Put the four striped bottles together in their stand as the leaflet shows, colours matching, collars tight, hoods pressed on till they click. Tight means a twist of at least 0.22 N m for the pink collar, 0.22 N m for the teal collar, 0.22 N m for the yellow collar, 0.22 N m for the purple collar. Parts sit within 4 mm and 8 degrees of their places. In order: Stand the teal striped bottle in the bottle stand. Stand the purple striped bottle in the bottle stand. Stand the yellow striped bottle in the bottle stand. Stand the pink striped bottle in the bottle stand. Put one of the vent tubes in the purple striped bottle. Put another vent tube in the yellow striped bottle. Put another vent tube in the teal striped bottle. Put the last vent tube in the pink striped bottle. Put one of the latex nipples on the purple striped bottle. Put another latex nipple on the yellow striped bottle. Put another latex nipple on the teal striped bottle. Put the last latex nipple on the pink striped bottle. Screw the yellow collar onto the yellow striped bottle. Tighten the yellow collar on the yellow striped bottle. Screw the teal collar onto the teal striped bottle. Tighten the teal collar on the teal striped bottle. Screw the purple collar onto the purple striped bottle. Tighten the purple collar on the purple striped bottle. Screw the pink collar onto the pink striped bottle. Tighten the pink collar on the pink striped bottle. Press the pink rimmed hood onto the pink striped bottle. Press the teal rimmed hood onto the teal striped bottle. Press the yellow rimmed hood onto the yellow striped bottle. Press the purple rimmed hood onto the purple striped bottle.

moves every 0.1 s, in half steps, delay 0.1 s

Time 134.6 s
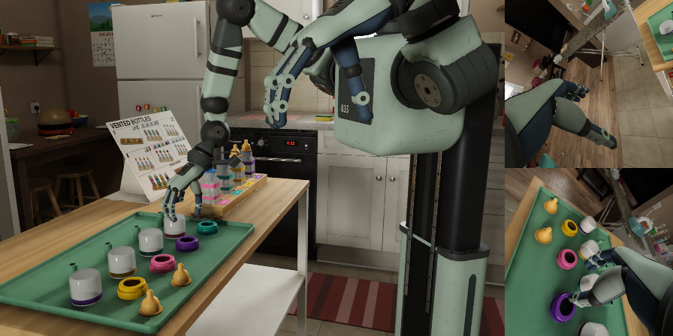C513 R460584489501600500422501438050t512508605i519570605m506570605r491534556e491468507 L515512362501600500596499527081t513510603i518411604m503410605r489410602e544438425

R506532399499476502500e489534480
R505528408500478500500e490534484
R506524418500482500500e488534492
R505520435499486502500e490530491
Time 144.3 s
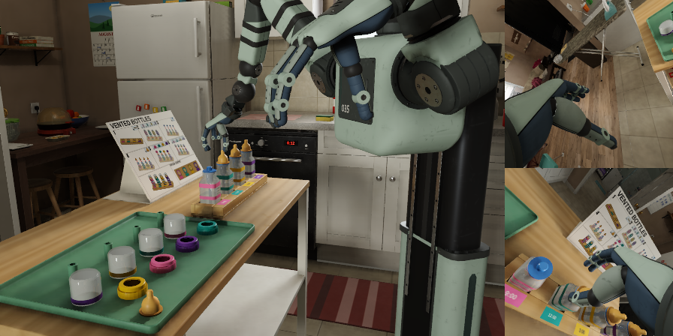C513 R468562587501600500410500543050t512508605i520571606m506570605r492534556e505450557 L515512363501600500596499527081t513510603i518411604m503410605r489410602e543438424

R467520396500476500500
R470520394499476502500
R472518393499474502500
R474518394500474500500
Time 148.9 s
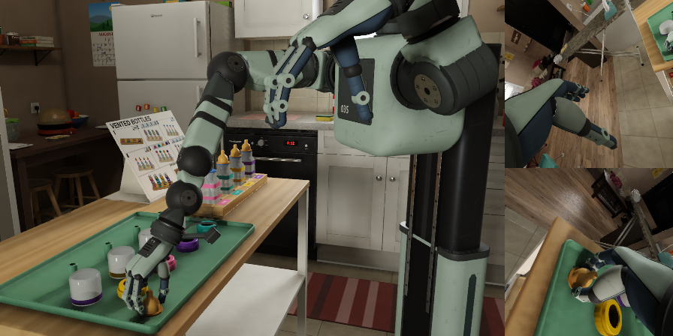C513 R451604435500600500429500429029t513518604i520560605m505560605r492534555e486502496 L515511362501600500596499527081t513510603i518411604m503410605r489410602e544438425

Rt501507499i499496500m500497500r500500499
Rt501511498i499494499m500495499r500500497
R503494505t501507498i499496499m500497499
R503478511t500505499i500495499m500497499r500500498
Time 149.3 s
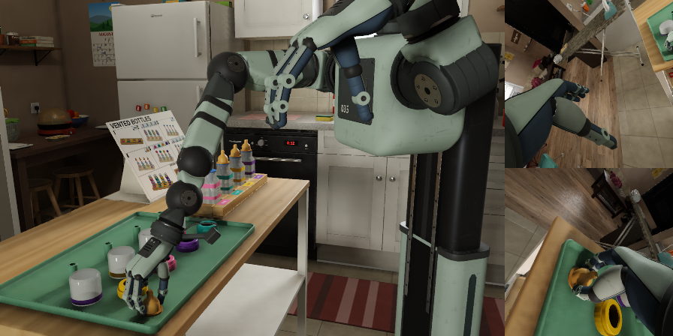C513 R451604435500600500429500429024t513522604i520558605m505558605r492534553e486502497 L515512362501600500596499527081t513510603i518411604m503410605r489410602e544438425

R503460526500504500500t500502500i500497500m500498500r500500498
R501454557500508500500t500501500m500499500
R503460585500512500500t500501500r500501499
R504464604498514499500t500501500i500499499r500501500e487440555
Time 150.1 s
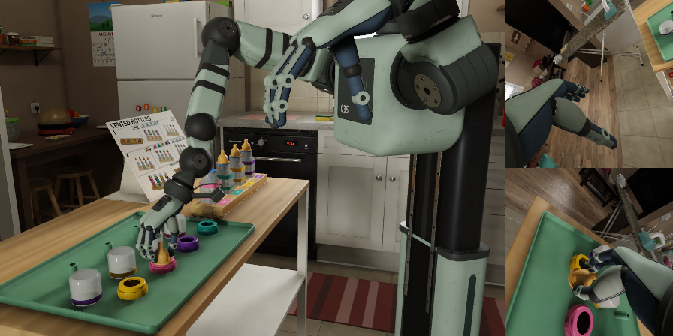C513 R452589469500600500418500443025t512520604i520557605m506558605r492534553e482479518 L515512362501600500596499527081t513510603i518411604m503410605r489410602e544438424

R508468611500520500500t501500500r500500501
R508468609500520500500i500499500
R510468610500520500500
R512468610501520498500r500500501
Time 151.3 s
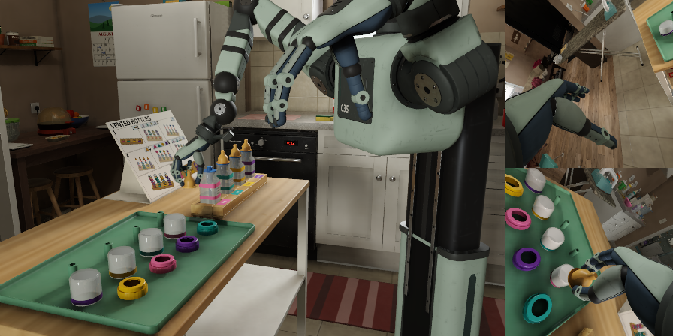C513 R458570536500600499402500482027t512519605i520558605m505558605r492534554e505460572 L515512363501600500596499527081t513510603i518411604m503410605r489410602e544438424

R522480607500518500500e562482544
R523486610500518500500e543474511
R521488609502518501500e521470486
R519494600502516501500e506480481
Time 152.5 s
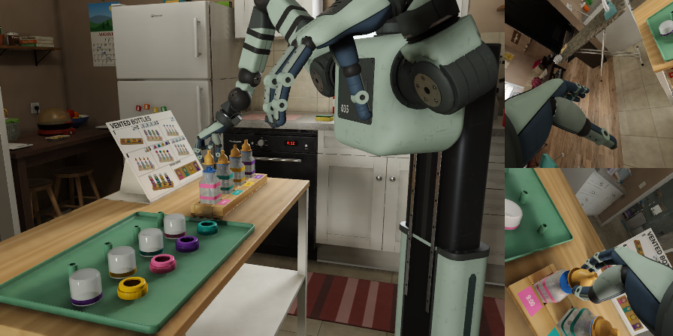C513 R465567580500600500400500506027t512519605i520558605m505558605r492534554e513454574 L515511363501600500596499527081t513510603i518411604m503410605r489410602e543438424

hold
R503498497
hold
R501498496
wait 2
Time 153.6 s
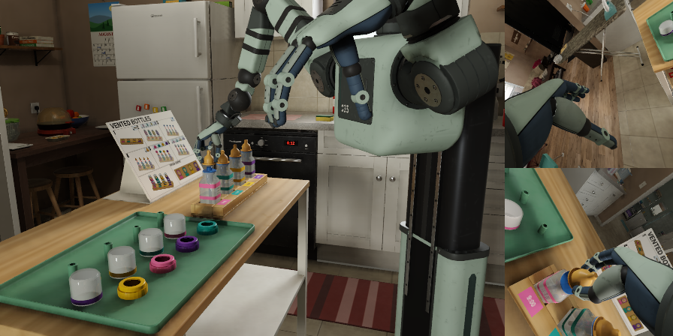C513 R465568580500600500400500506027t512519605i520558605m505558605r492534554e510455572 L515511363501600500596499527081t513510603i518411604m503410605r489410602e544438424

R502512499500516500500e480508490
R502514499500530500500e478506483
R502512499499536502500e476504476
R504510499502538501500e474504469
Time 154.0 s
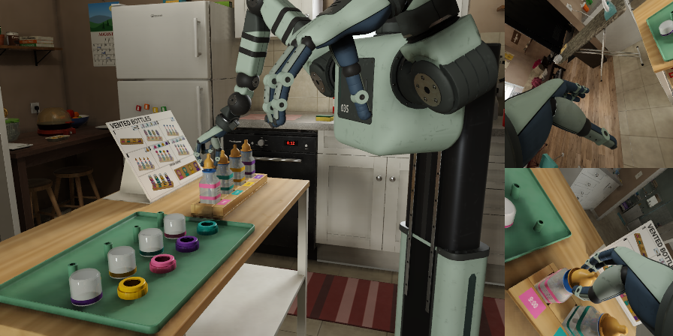C513 R465571580500600500402500520027t512519605i520558605m505558605r492534554e506456569 L515511363501600500596499527081t513510603i518411604m503410605r489410602e543438424

R504508499501538498500e471502464
R502506501500536500500e472502462
R502502501500522500500
Ri500499500
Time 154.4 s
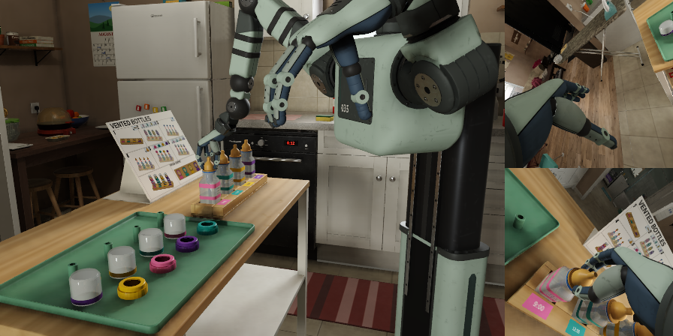C513 R465572580500600500411500545027t512518605i520558605m506558605r492534554e501456562 L515512363501600500596499527081t513510603i518411604m503410605r489410602e544438424

hold
hold
R502500501500500500500t500501500i500499500
Rt499500500i499500500
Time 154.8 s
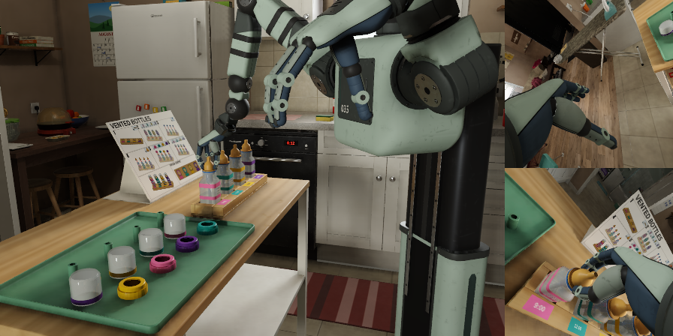C513 R465572580500600500411500546027t512519605i520558605m505558605r492534554e501456562 L515511363501600500596499527081t513510603i518411604m503410605r489410602e544438424

Rt500499500i500501500m500501500
Rt500499500
Rt500498500i500502500m500502500
Ri500502500m500503500
Rt500495500i500506500m500507500
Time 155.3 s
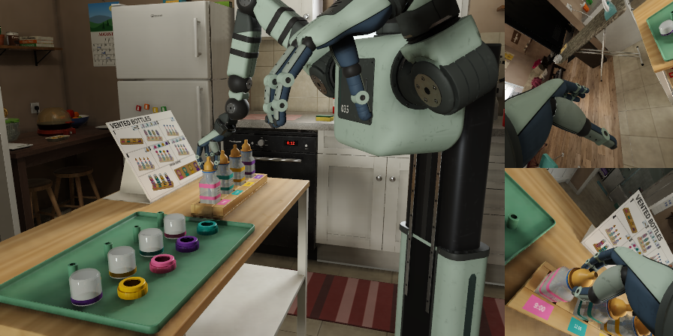C513 R465572580500600500411500546030t512517605i520559605m505559604r492534554e501456562 L515511363501600500596499527081t513510603i518411604m503410605r489410602e544438424

R502496499t501492500i500511500m500512501
R502476499t501490500i500515499m500516500r500500501
R501454496t501489500i500514499m500514500
R496442478499492502500t500489500i500510500m500510500
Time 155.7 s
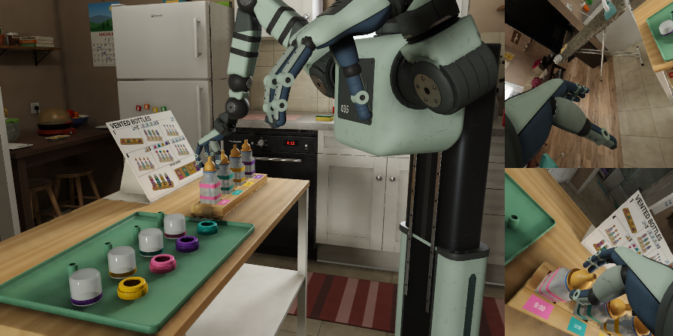C513 R465568580500600500411500546056t513507605i520575605m506575605r492534555e504452560 L515511363501600500596499527081t513510603i518411604m503410605r489410602e544438424

R493446454500484500500t500490500i500508501m500507501
R487474427500474500500
R481506406500464500500m500502500
R477526399500458500500
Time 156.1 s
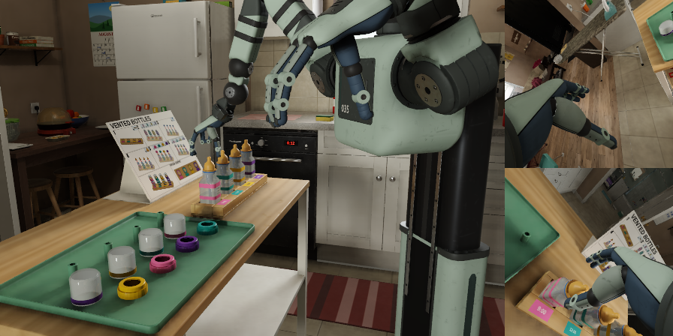C513 R463562568500600500405500532073t513497605i520583606m506582606r492534555e506448553 L515511363500600500596500527081t513510603i518411604m503410605r489410602e544438424

R477530399500456500500
R479528399500454500500
R481526400499452502500
R481528398498452501500
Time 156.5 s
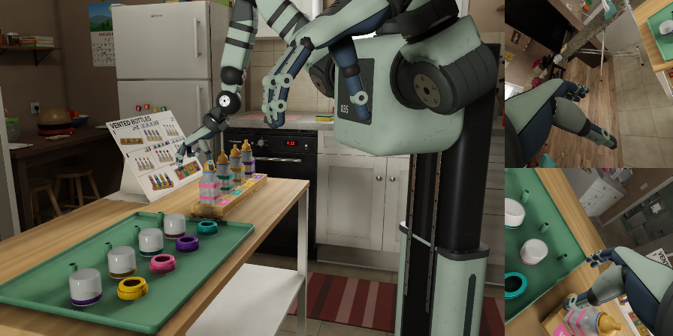C513 R458568546501600501400501500073t513497605i520583606m506582605r492534555e498453548 L515512363501600500596499527081t513510603i518411604m503410605r489410602e544438424

R479528397498450499500
R479528399500450500500
R479528399499450502500
R479530399499448502500
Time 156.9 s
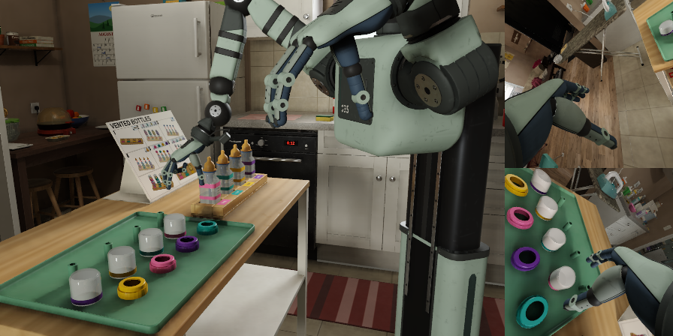C513 R453574524500600501407501464073t513497605i520583606m506582605r492534555e491460542 L515511363501600500596499527081t513510603i518411604m503410605r489410602e544438425

R479530399500448500500
R479528399500448500500
R481528400498450499500
R481530400498450499500
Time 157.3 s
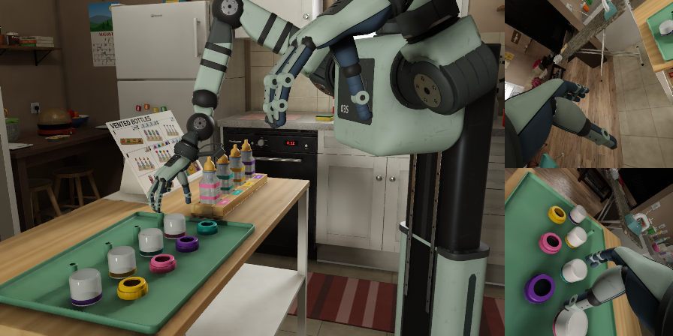C513 R448582500500600501430501428073t513497605i520583606m506582605r492534555e485469532 L515511363501600500596499527081t513510603i518411604m503410605r489410602e544438425

R479530399499450502500
R479530399499452502500
R481530400500454500500
R480530402500456500500
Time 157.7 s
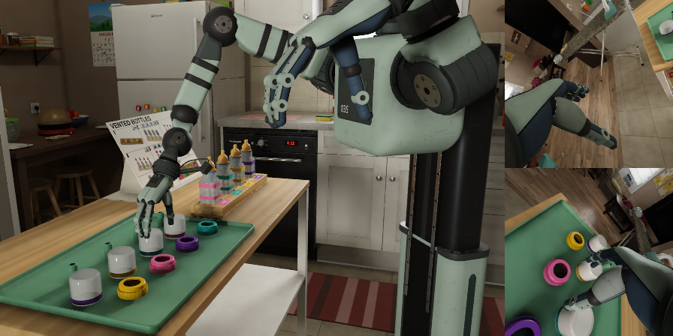C513 R444588480500600501456501410073t513497605i520583606m506582605r492534555e481481520 L515512363501600500596499527081t513510603i518411604m503410605r489410602e544438425

R479530404499458502500
R483526411498464501500
R484522422498470499500
R487518440500476500500
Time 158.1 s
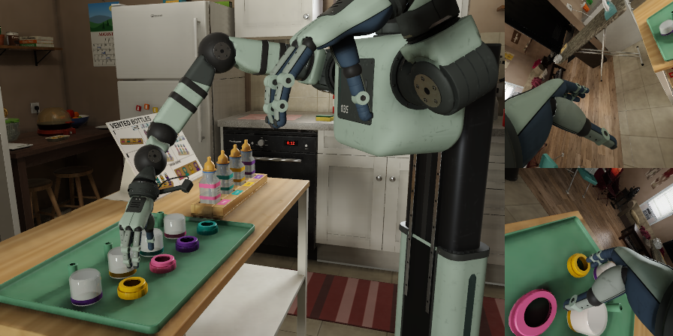C513 R440594460500600500484500401073t513497605i520583606m506582605r492534555e480497511 L515512362501600500596499527081t513510603i518411604m503410605r489410602e544438425

R491514455499482502500
R495506475
R500500494499498502500
hold
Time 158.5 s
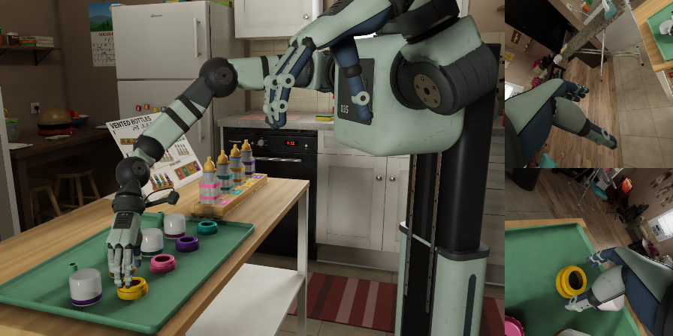C513 R438597452500600500494500400073t513497605i520583606m506582605r492534555e481505509 L515512362501600500596499527081t513510603i518411604m503410605r489410602e544438425

hold
hold
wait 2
R501498504
hold
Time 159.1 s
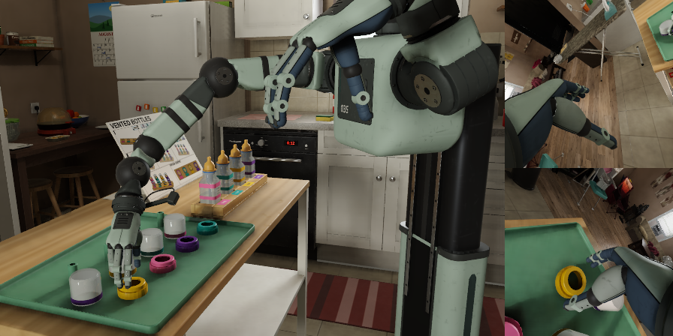C513 R438597452500600500494500400073t513497605i520583606m506582605r492534555e481505509 L515512362501600500596499527081t513510603i518411604m503410605r489410602e544438425

hold
R503498503
hold
R503508503t500503500i500498500m500496500
R504524501t500504500i500497500m500495500
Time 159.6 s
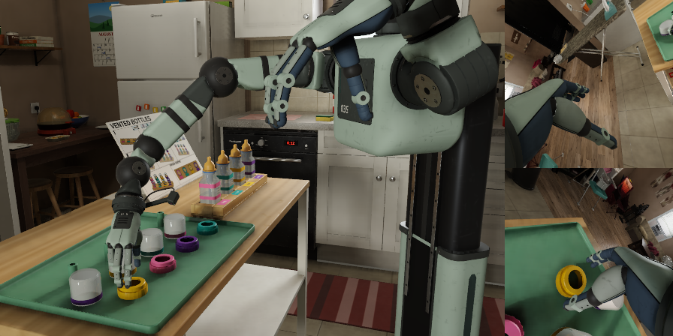C513 R438598452500600500494500400070t513498605i520581606m506580605r492534555e481506509 L515512362500600500596499527081t513510603i518411604m503410605r489410602e544438425

R504534501t500504500i500497500m500495500
R502532501t500504500i500497500m500495500
R502522501t500504500i500497500m500495500
R503510503t500504500m500495500
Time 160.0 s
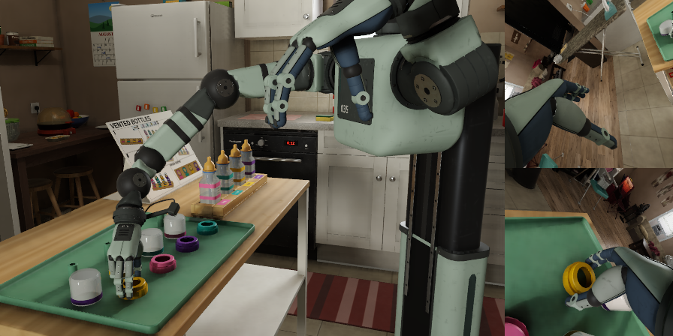C513 R438604452500600500494500400061t513503605i520578606m505575605r492534555e481513509 L515512362501600500596499527081t513510603i518411604m503410605r489410602e544438425

Rt500504500i500497500m500495500
R503498503t500504500m500495500
Rt500504500i500497500m500498500
Rt500499500m500501500
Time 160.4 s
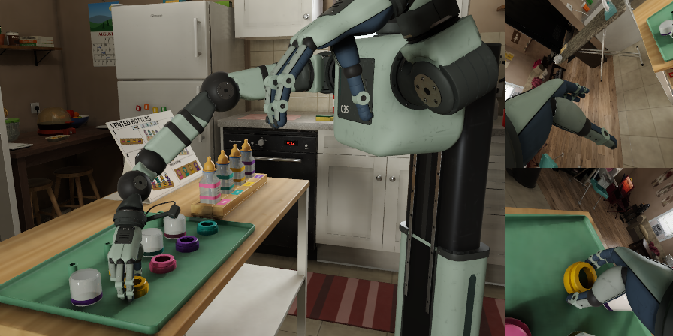C513 R438605452500600500494500400055t513505605i520575606m505571605r492534555e481513509 L515512362501600500596499527081t513510603i518411604m503410605r489410602e544438425

Ri500497500
hold
Ri500497500
Ri500497500
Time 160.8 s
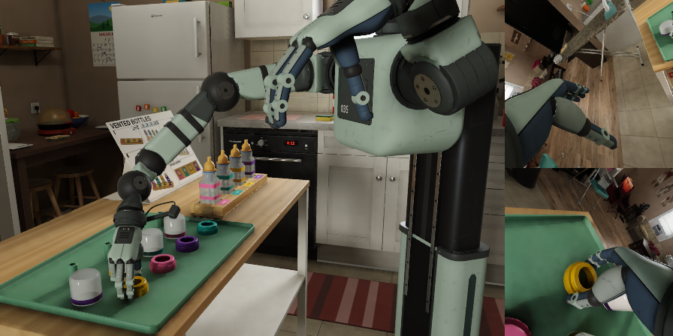C513 R438605452500600500494500400056t513504605i520572606m505572605r492534555e481513509 L515512362501600500596499527081t513510603i518411604m503410605r489410602e544438425

R501488502
R501470502t500503500i500500499m500498500
R501454502t500512500i500497500m500494499r500500499
R502442501t501520498i499492499m500491498r500500498
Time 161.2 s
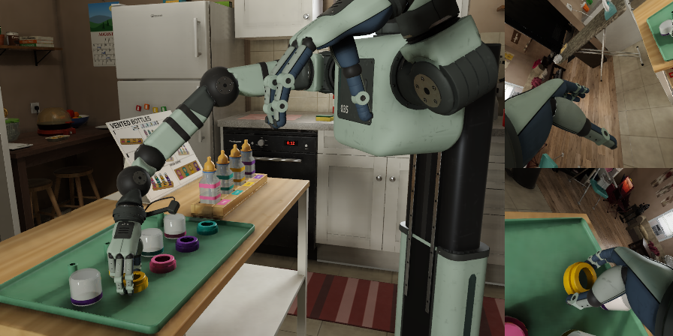C513 R438599452500600500494500400053t513505605i520571605m505571605r492534555e481507509 L515512362501600500596499527081t513510603i518411604m503410605r489410602e544438425

R504440501t501521498i499490500m500490498
R504444501t501522497i499487499m499488498r500500498
R503460503r500500498
R501480502r500500498
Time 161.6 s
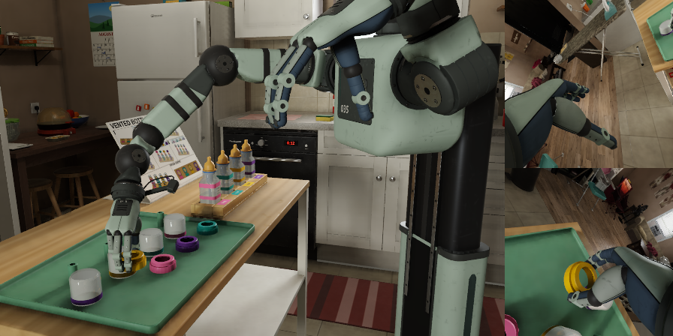C513 R438589452500600500494500400051t513507605i520570606m505570605r492534552e481497509 L515512362500600500596499527081t513510603i518411604m503410605r489410602e544438425

Rm500488498r500500498
hold
Rr500500498
B498497500
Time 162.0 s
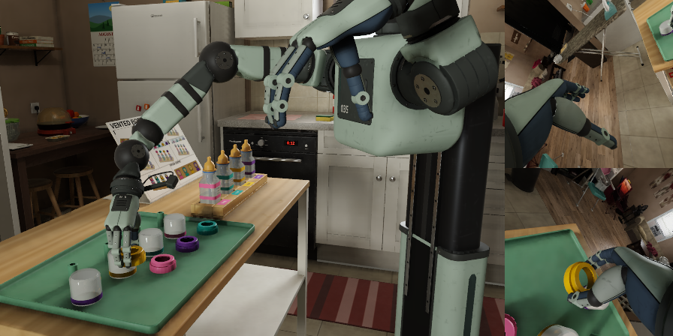C513 R438588452500600500494500400051t513507605i520570606m505570605r492534550e481497509 L515512362501600500596499527081t513510603i518411604m503410605r489410602e544438425

B492488500
Rr500501498 B485476500
B477465500
B471456499
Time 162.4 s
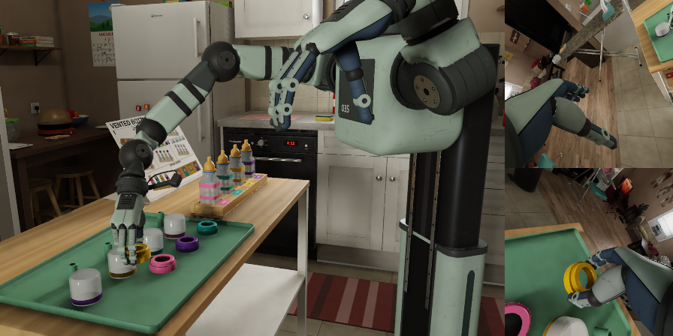C513 R441588461500600501494501400051t513507605i520570606m505570605r492535548e484496519 L518512371501600501596499527081t513510603i518411604m503410605r489410602e547438436

B468451499
Rr500501499 B468450499
B470453500
B474459500
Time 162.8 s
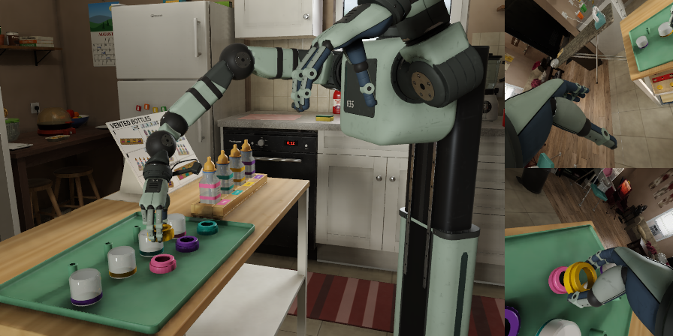C513 R449588487500600500494500400051t513507605i520570606m505569605r491536547e492497543 L526511397500600500596500526081t513510603i518411604m503410605r489410602e554438458

B480469500
B488481499
hold
hold
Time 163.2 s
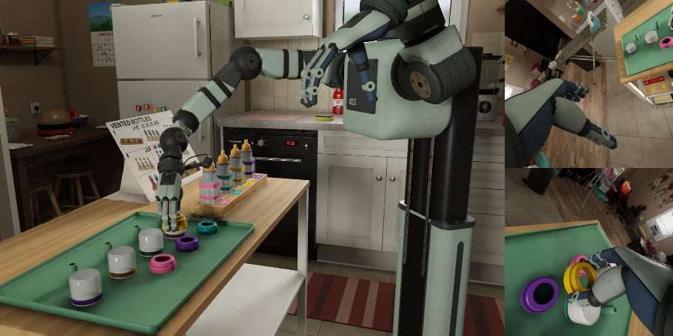C513 R452588498500600500494500400051t513506605i520570606m505569605r491536547e495497553 L529511408500600500597500526081t513510603i518411604m503410605r489410602e557438469

hold
hold
hold
hold
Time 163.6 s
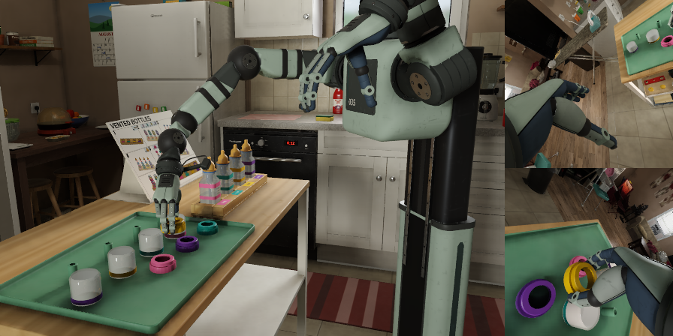C513 R452588496500600500494500400051t513506605i520570606m505569605r491536547e495496553 L528512406501600501597499526081t513510603i518411604m503410605r489410602e558438468

hold
hold
hold
hold
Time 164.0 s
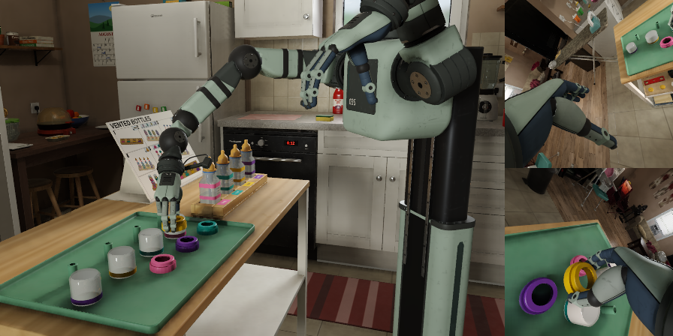C513 R452588496500600500494500400051t513506605i520570606m505569605r491536547e495497553 L528512406501600500597499526081t513510603i518411604m503410605r489410602e557438468

R507482517500498500500
R511466539500496500500
R516458564500492500500
R521460582500488500500
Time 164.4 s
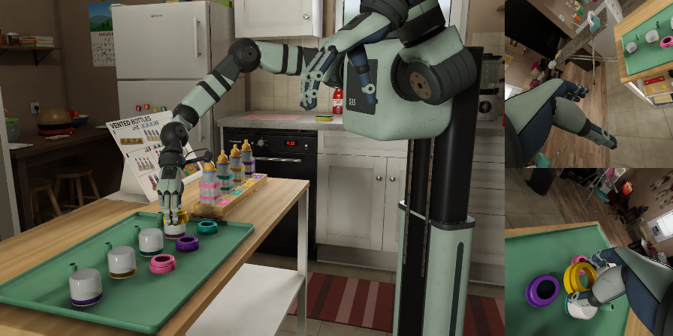C513 R454582506500600500498500400051t513506605i520570606m505569605r491536547e495489556 L529512406500600500597499526081t513510603i518411604m503410605r489410602e558438468

R524460591498484499500
R524460597498482499500
R526460600501482498500
R526462600501482498500
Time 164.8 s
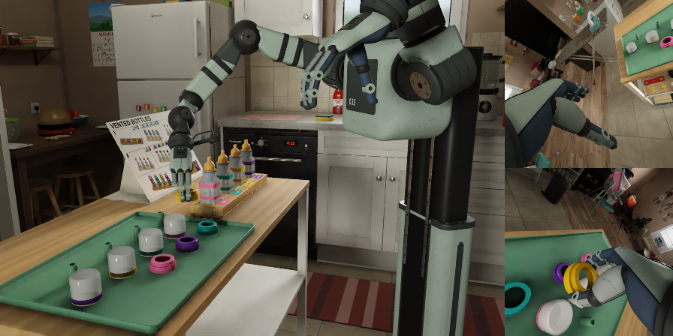C513 R459574526500600500511500401051t513507605i520570606m505569605r491536547e496478566 L528512407501600500597499526081t513510603i518411604m503410605r489410602e557438468

R526462600500480500500
R528462601500480500500
R528462601501480498500
R526462598501480498500
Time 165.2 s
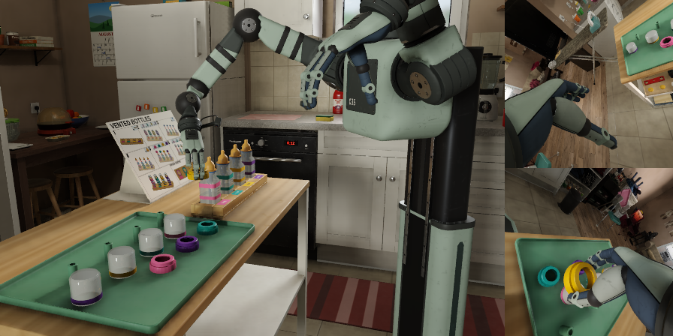C513 R463567545499600500524500403051t513507605i520570606m505569605r491536547e499470577 L529511407501600500597499526081t513510603i518411604m503410605r489410602e557438468

R526462598501478498500
R526462600501478498500
R526464600501480498500
R528466601502480501500
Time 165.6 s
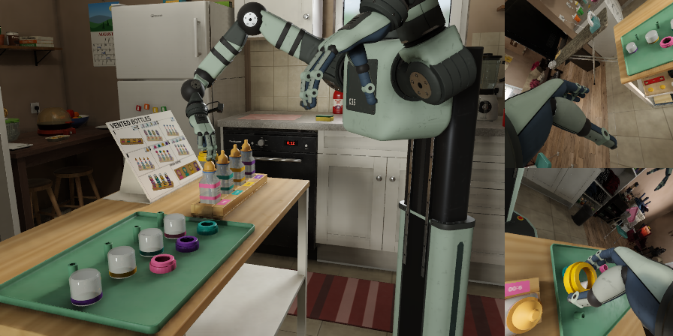C513 R468558569500600500540500408051t513507605i520570606m505569605r491536547e502465587 L528511407501600500597499526081t513510603i518411604m503410605r489410602e557438468

R528472601502478501500
R527476602501478498500
R527482602501478498500
R528490605501478498500
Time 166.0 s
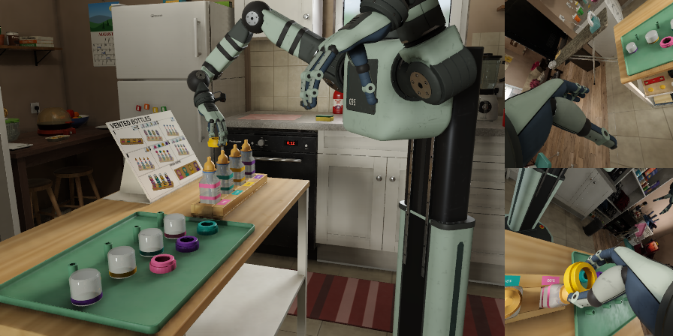C513 R473554588500600500553500415051t513507605i520570606m505569605r491536547e505464597 L529511407501600500597499526081t513510603i518411604m503410605r489410602e557438468

R528498605500480500500
R529504603500480500500
R530512601502480499500
R528518599502482499500e511530554
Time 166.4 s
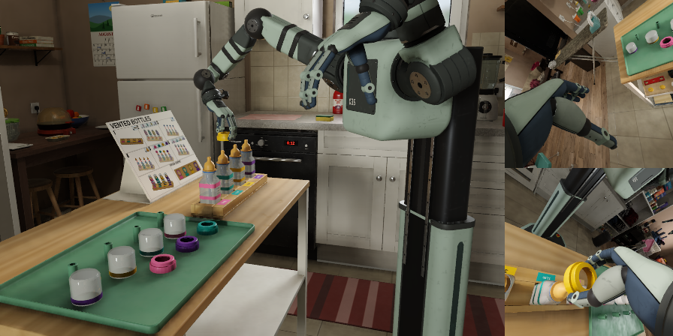C513 R478555610500600500565500424051t513507605i520570606m505569605r491536547e506470608 L528511407501600500597499526081t513510603i518411604m503410605r489410602e557438468

R525518589500486500500e515530553
R522516578500488500500e513532546
R519514562502490501500
R514512544502492501500
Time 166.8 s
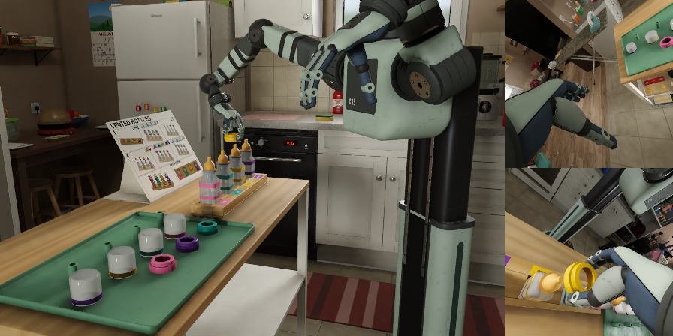C513 R482559629500600500572500431051t513507605i520570606m505569605r491536547e509476618 L528511407501600500597499526081t513510603i518411604m503410605r489410602e557438468

R509506524
hold
hold
hold
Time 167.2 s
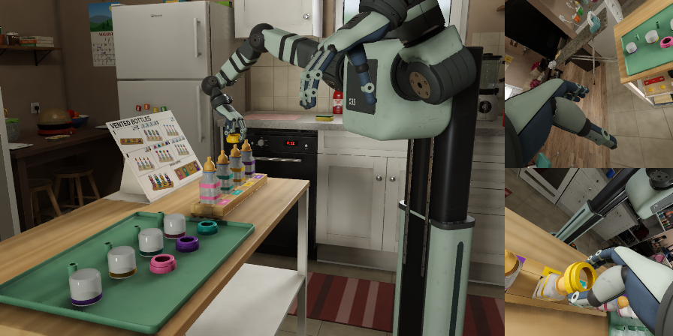C513 R483560631500600500573500432051t513507605i520570606m505569605r491536547e509477619 L528511407501600500597499526081t513510603i518411604m503410605r489410602e557438468

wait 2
R503498497
R504498495
R504498495
hold
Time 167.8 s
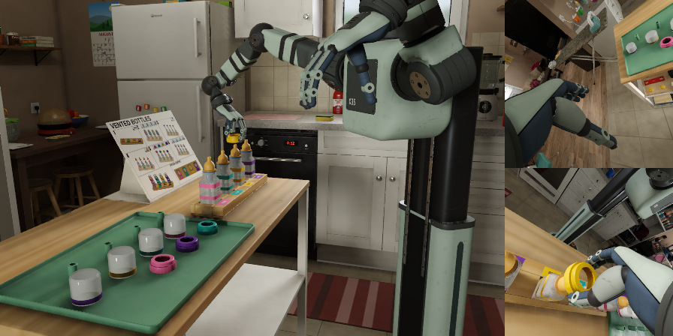C513 R483560631500600500573500432051t513507605i520570606m505569605r491536547e509477619 L528511407501600500597499526081t513510603i518411604m503410605r489410602e557438468

hold
R501510496
R502524494
R502540494
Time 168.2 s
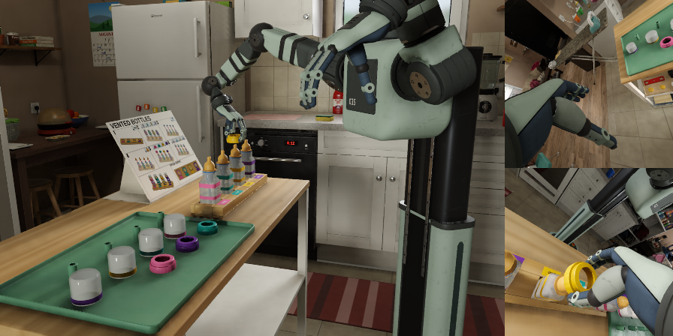C513 R483561630500600500573500432051t513507605i520570606m505569605r491536547e508479618 L529511407501600500597499526081t513510603i518411604m503410605r489410602e557438468

R501548496
R502544499
R502534499
R503524497
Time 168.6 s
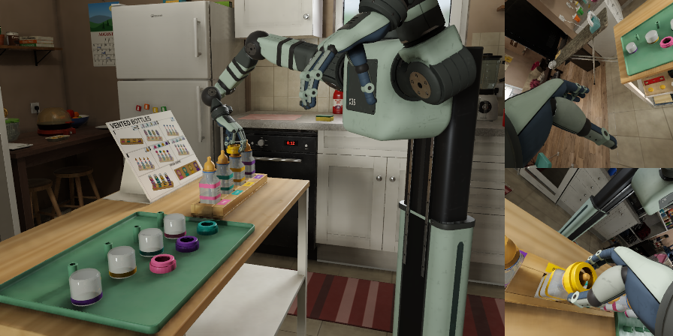C513 R482572630500600500573500432051t513507605i520570606m505569605r491536547e505485618 L528511407501600500597499526081t513510603i518411604m503410605r489410602e557438468

R505518497
R505516497
R503512497
R502506499
